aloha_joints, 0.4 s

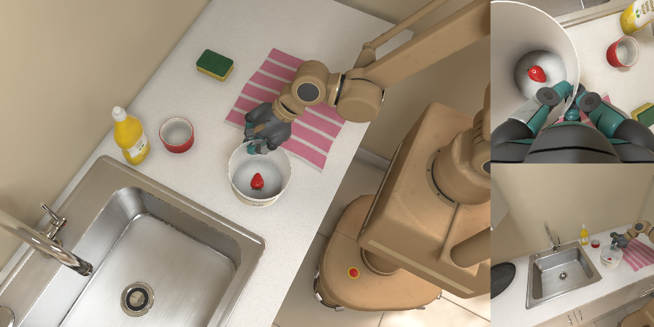R joints -13 23 151 22 63 56, 504 182 1050, 37 43 -82, 68 -73 -8, 0, tips 0 -13 120, 7 4 118, -7 4 119. Torso joints 192. Camera 298 599 1941, 20 -37 -91, -88 -48 0
[-0.221, 0.396, 2.635, 0.391, 1.100, 0.971, 0.00, 0.000, -0.013, 0.120, 0.007, 0.004, 0.118, -0.007, 0.004, 0.119, 0.192]

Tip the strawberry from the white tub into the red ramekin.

[-0.236, 0.349, 2.518, 0.198, 1.011, 1.072, 0.13, 0.000, 0.012, 0.098, -0.019, -0.011, 0.086, 0.019, -0.011, 0.086, 0.192]
